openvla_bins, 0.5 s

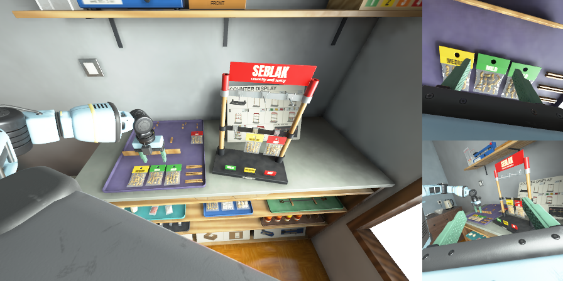R 458 153 265, -70 -60 39, 70 -47 53, 101. L -254 85 683, 0 74 67, 100 -4 4, 75. Base. Head 21 42. Camera 584, 0 -74 -67

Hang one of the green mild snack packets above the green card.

128 128 128 128 128 128 234 130 144 142 128 128 128 175 128 128 128 128 128
